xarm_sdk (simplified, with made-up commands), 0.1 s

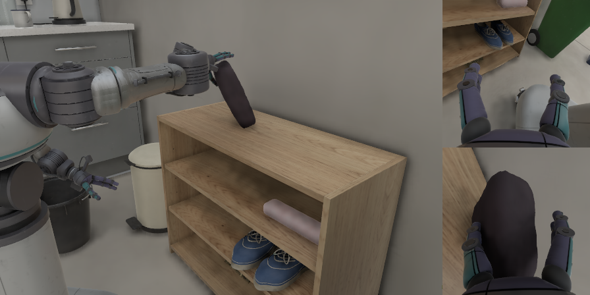R 551 -368 803, 78 -53 -33, 9 -43 90, 83, tips 0 -51 96, 8 49 97, -8 49 97. L 270 -70 513, -10 -90 -42, -98 2 18, 83, tips 0 50 96, 8 -49 97, -8 -49 97. Camera -496 -503 978, 91 13 -38, 13 -99 -2
right.set_servo_cartesian([550.9, -367.5, 803.3, 110.1, -16.4, 49.9])
right.set_gripper_position(850)
right.move_thumb(0.0, -50.7, 95.5)
right.move_index(7.6, 49.4, 96.8)
right.move_middle(-7.6, 49.5, 97.1)
left.set_servo_cartesian([270.0, -70.4, 513.2, 156.9, -62.6, -70.7])
left.set_gripper_position(850)
left.move_thumb(0.0, 50.0, 96.0)
left.move_index(7.6, -49.4, 96.7)
left.move_middle(-7.6, -49.4, 96.7)

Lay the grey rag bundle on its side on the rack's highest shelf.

right.set_servo_cartesian([552.5, -375.6, 792.2, 117.7, -21.5, 47.5])
right.move_thumb(0.0, -50.1, 95.8)
right.move_index(7.6, 49.3, 96.9)
right.move_middle(-7.6, 49.7, 97.2)
left.set_servo_cartesian([269.8, -70.5, 513.2, 156.9, -62.6, -70.7])
